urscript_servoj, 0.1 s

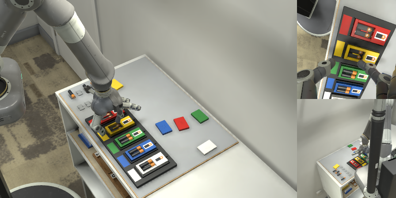R joints 34 32 23 133 -38 21 -19, 446 -80 86, 5 3 -100, 86 50 5, 57, tips 0 -41 176, 30 125 157, 0 39 179, -30 124 157. Torso joints 902. Base. Camera 299 -1163 1248, 19 70 -69, 96 -29 -2
servoj([0.5985, 0.5559, 0.3983, 2.3151, -0.6647, 0.3646, -0.3311])
rq_move(160)
set_thumb([0.000, -0.041, 0.176])
set_index([0.030, 0.125, 0.157])
set_middle([0.000, 0.039, 0.179])
set_ring([-0.030, 0.124, 0.157])
set_torso([0.902])
set_base([0.000, 0.000, 0.0000])

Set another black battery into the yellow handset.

servoj([0.4714, 0.5515, 0.4333, 2.3396, -0.7320, 0.3699, -0.3761])
rq_move(161)
set_index([0.030, 0.124, 0.157])
set_middle([0.000, 0.039, 0.178])
set_ring([-0.030, 0.124, 0.158])
